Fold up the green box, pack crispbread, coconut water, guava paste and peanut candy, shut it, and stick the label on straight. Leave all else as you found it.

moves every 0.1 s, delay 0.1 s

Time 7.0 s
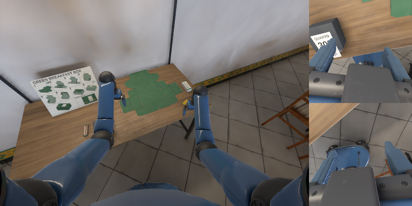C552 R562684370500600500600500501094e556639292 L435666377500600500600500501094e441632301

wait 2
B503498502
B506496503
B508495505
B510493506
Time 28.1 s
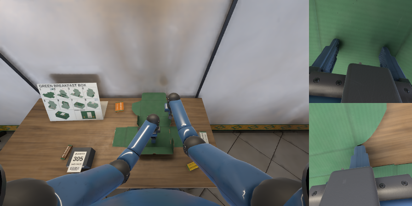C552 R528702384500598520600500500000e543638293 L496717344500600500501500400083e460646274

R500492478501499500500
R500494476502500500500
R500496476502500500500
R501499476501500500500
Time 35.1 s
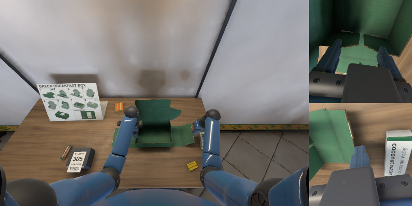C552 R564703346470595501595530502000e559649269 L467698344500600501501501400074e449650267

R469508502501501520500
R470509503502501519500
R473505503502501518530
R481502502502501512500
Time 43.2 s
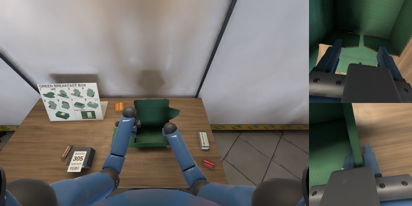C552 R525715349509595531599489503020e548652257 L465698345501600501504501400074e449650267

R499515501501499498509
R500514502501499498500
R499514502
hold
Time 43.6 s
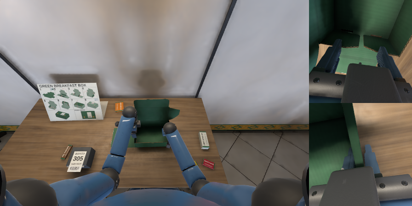C552 R525716349510595530599489504020e548652258 L465698345501600501504501400074e449650267

hold
hold
hold
hold
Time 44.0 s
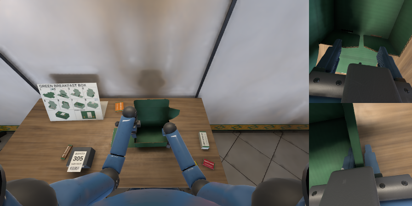C552 R525716349509595530599489504020e548652258 L465698345500600501504501400074e449650267

hold
hold
hold
hold
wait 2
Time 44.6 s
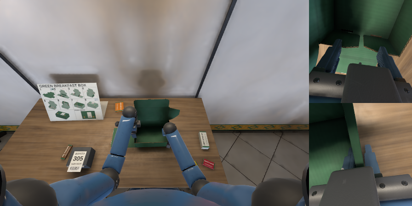C552 R525716349509595530599489504020e548652258 L465698345501600501504501400074e449650267

hold
hold
hold
hold
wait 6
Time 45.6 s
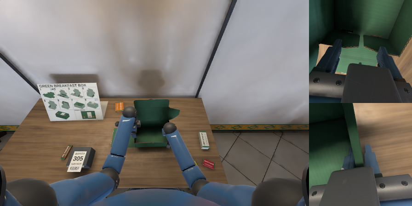C552 R525716349509595530599489504020e548652258 L465698345501600501504501400074e449650267

hold
hold
hold
hold
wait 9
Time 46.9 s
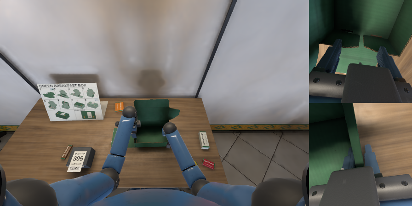C552 R525716349509595530599489504020e548652258 L465698345501600501504501400073e449650267

hold
hold
hold
R500508502 L486495498499497501497
R500503502 L474484498499493501500
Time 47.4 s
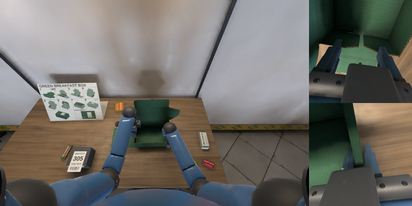C552 R525715348510595529599489504020e548652257 L462697343500600500506500400074e448650266

R499502502 L470486501500486500500
L470497499499478500500
L470505499500474500497
L469508499500472500500
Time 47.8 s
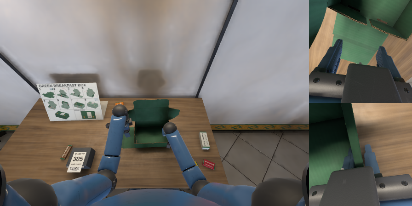C552 R525715348509595530599489504019e548652256 L449694343500600500535500406067e446650264

L468508499500472500497
R501503500 L469508499500472501500
L469509499500472501497
R501503500 L469509500500472500500
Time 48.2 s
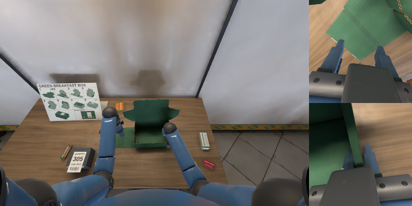C552 R525715348509595530599489504019e548652256 L435698342500600500572500430061e443651263

L469508499500472500500
L469507499500472501500
L469508499500472501500
L469509500500472500500
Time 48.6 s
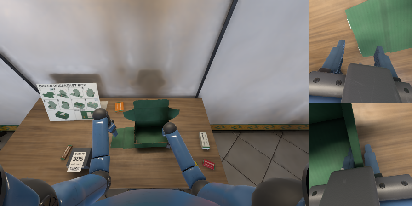C552 R525715348509595530599489504019e548652256 L421701341500600500595500467061e440650264

L471510500500474500500
L475513500500477500500
L484527500500484501500
L493538499500492501500
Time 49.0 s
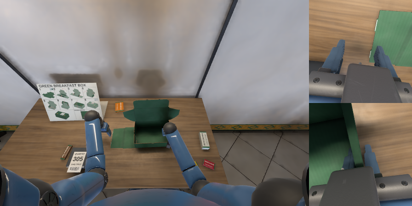C552 R525715348509595530599489504019e548652256 L411709341500600500600500501061e437650266

L498532499
L500518500
L500508500500500500500
hold
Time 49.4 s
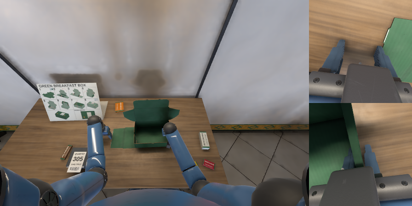C552 R525715348509595530599489504019e548652256 L410718341500600500600500504061e436649267

hold
L503502498500500500500
L506500496500499499500
L508491496500499497500
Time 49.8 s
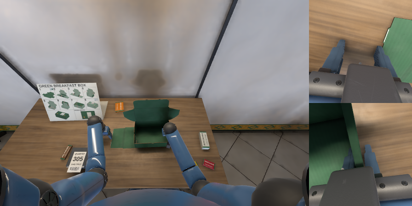C552 R525715348510595530599489504019e548652256 L411718340500600500600500505061e437650265

L508482498500500494500
L513478500500501488500
L518479500500501483500
L524484501501500480500
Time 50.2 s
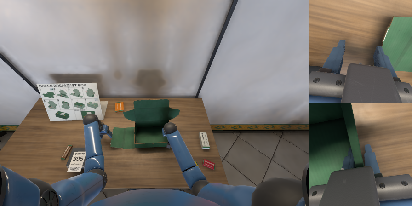C552 R526715348510595531599489504020e548652256 L414709340515599501599485505060e436650266

L528492501502500480500
L532503501503500480500
L532511503503500480500
L531512504503499481500
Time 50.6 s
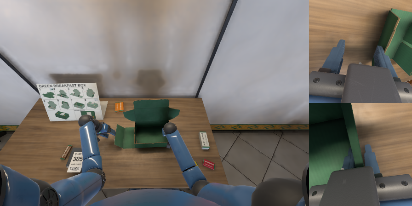C552 R525715348510595531599489504020e548652256 L427709341544590505590456504061e434649265

L530508504503499481500
L529503504504498481500
L524497504504497482500
L522494504504497482500
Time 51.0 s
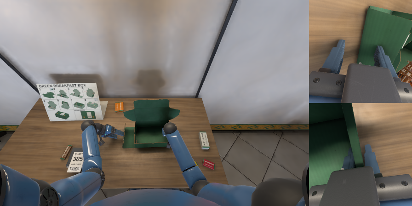C552 R526715348510595531599489504020e548652256 L439710342567573512573432504061e434649266

L522493504504497483500
L519494504503498486500
L516494503502498491500
L515491503502497502500
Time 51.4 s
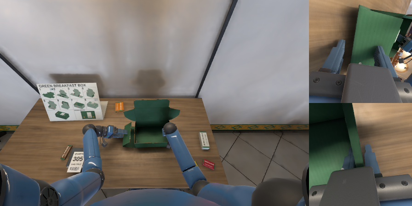C552 R526715348510595531599489504020e548652256 L447707344580557517558418503061e434649265

L514487502502497512500
L515485500502497516500
L517486500502496517500
L517488501503497516500
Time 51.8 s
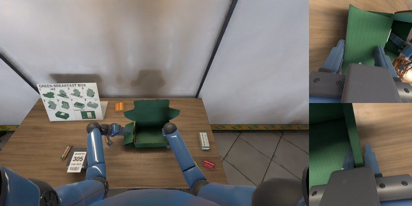C552 R526715348510595531599488504020e548652256 L454701344565573523574433504062e441652255

L517489501503498515500
L517491501503497514500
L518493502503497515500
L518495502502499516500
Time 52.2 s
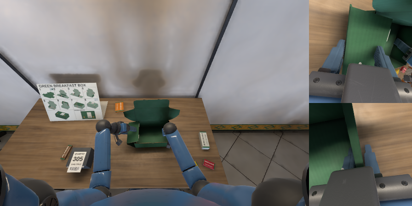C552 R526715348510595531599488504020e548652256 L461696344545584529587452505062e444653248

L518498502502499515500
L515501501502499515500
L512506501501500515500
L507513501500500515500
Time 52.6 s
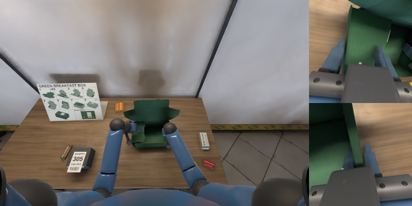C552 R525715348510595531599488504020e548652256 L468697345523592531596474505061e445653248

L503520501500500515500
L501524500500500515500
L500526500499500515500
L499526500499500509500
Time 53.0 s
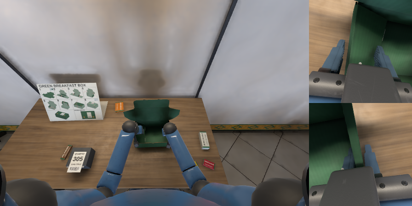C552 R525715348510595531599488504020e548652256 L469706345501595531600497505061e447653250

L498524500500500503483
L495516500500500502500
L491506500500500504467
L488502500500500506500
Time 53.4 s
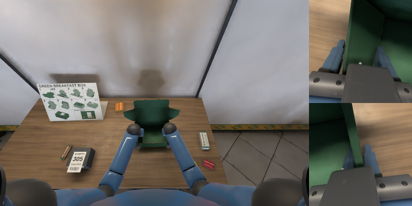C552 R525715348510595531599489504020e548652256 L467713345496595531600503505059e447653250

L486501500500500506460
L488501500500500505471
L490502500500500505490
L495502500500500504490
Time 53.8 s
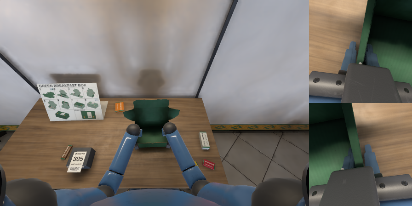C552 R525715348510595531599489504019e548652256 L463714345490595530599509505018e447653250

L497502500500500504491
L498501500500500503491
L498501500500500502476
hold
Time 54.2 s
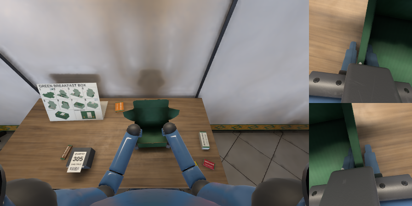C552 R525715348509595531599489504020e548652256 L463714345490595530599509505016e447653250

hold
hold
L497502500500500505497
L497503500
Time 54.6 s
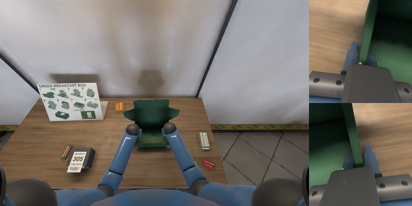C552 R525715348509595531599489504020e548652256 L463714345492595530600507505015e447653250

L498506500
L498509500500501506509
L499512500
L499514500500500503509
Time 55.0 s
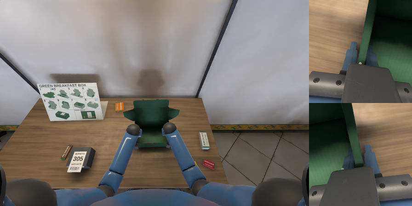C552 R525715349510595531599488504020e548652257 L463714346490595531599510504018e447653251

L499516500
L499516500500500502509
L499516500
L499515500500500502500
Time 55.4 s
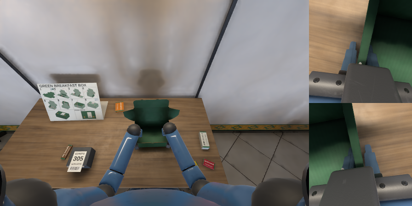C552 R525715349510595531599488504020e548652257 L463715346489595530599510505019e447652252

L499515500
hold
hold
hold
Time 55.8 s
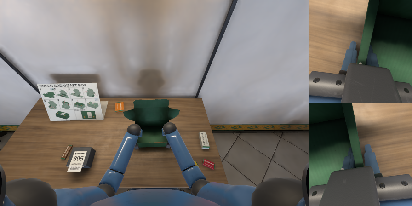C552 R525715349510595531599488504020e548652257 L463716345489595529599510505019e447652253

hold
hold
hold
R502504501501500499519 L499514501501500502519
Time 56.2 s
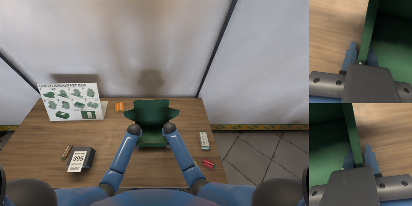C552 R525715349510595531599488504020e548652257 L463716345489595529599511505019e447652253

hold
hold
hold
hold
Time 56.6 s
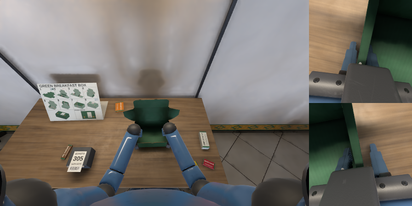C552 R526715349511595531599488504039e548652257 L462716345488595529599511505029e447652253

hold
hold
R497499500500500505500 L504506501502500496500
R491492500500499511500 L508494501502500489500
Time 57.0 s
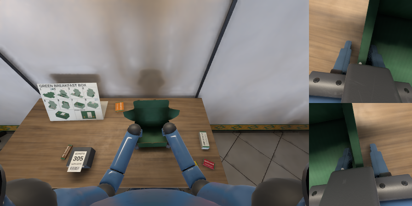C552 R525715348508595530599490504039e548652256 L463715345490595529599510505038e447652252

R492490501501499511500 L507489501502500490500
R496494500 L504492501502500495500
L501497499
hold
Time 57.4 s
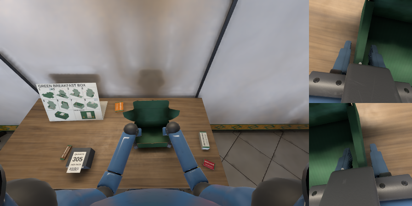C552 R523712347499595531600500505039e549652254 L465712344499595530600500505038e446653249

hold
hold
hold
R500501501 L500501501
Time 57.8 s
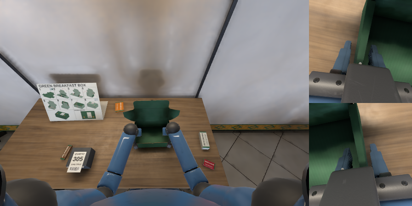C552 R523712347499595531600500505039e549652253 L465712344499595531600500505038e446653249

hold
hold
R500497499 L500497499
R501484497 L499479496501500500500
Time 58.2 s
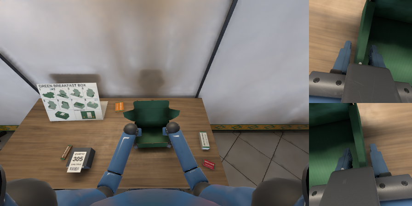C552 R523712348499595531600500505039e549652254 L465712345499595531600500505038e446653249

R501471495501500500500 L499461493502500500500
R502464493 L498454492502500500500
R502463492501500500500 L494456492502500500540
R502464494502500500500 L480469497501497501540
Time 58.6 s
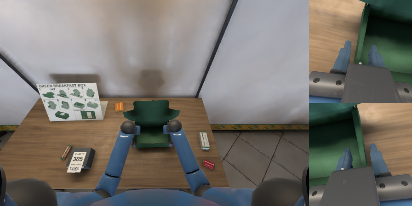C552 R523697345498594533600500505039e550653251 L463693342499594534600499505038e445653245

R502467495 L465484503501493501540
R501481497 L453496509501491500540
R500494499 L445503511501490500538
L442506511501490500500
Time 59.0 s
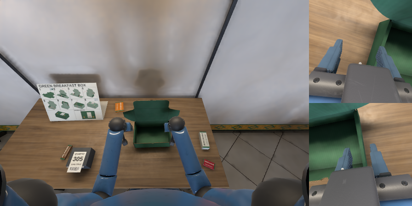C552 R524688343498594534600500505039e550653250 L444690344495594535599499517085e445653246

L443506510501490500500
L443505510501489501500
L442505510500489501500
L443506510500489501500
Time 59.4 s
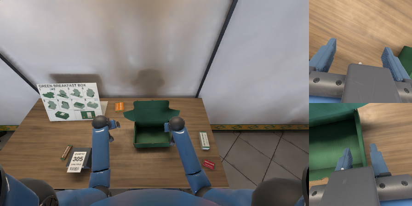C552 R524688343499594534600500505039e550653250 L418693348489593534595499533094e443652252

L443506511501489501500
L442505511501489501500
L446504510501490501500
R500500500 L467503505
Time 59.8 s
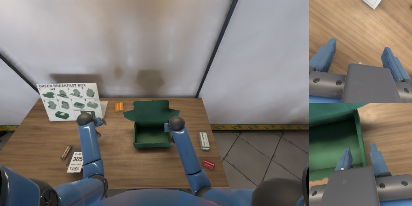C552 R524688343499594534600500505039e551653250 L394695353484593533588499547094e436651261

L489501502
L500499500500499501500
hold
L501500500500500500500
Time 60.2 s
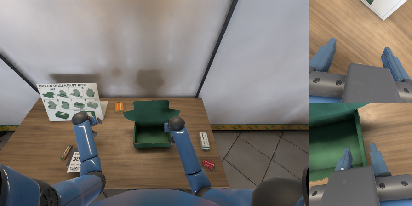C552 R524688343499594534600500505039e550653250 L391695353482593533587499549094e435650262

hold
hold
hold
hold
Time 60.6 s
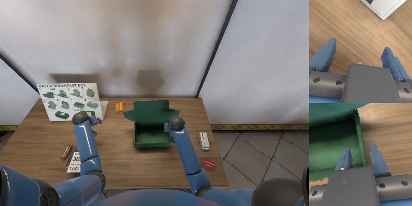C552 R524688343499594534600500505039e551653250 L391695353483593533587499549094e436650262

R500499499 L500499499
hold
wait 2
B500502496
B499506485
